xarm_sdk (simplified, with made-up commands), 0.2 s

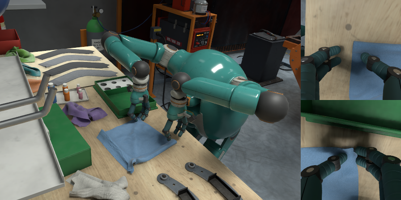R 417 -33 15, -1 1 -100, -100 -10 1, 14, tips 0 -15 144, 12 16 145, -12 16 145. L 381 157 33, 0 1 -100, 99 10 0, 36, tips 0 27 145, 12 -26 146, -12 -26 147. Base. Camera 978 697 654, -56 -66 -51, -79 61 7
right.set_servo_cartesian([417.0, -33.1, 15.3, 179.6, 0.6, -84.4])
right.set_gripper_position(95)
right.move_thumb(0.0, -15.2, 143.6)
right.move_index(11.5, 15.6, 145.2)
right.move_middle(-11.5, 16.3, 145.5)
left.set_servo_cartesian([381.3, 157.0, 32.9, -180.0, -0.5, 96.0])
left.set_gripper_position(241)
left.move_thumb(0.0, 26.8, 145.1)
left.move_index(11.5, -26.4, 146.4)
left.move_middle(-11.5, -25.7, 146.6)
base.move(0.0, 0.0, 0.0)

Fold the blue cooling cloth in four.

right.set_servo_cartesian([416.9, -33.1, 13.3, 179.5, 0.6, -84.5])
right.set_gripper_position(16)
right.move_thumb(0.0, -8.2, 141.6)
right.move_index(11.5, 9.6, 144.2)
right.move_middle(-11.5, 11.2, 144.4)
left.set_servo_cartesian([381.6, 157.1, 32.9, -180.0, -0.5, 96.0])
left.set_gripper_position(243)
left.move_thumb(0.0, 27.0, 145.2)
left.move_index(11.5, -25.9, 146.4)
left.move_middle(-11.5, -26.2, 146.6)
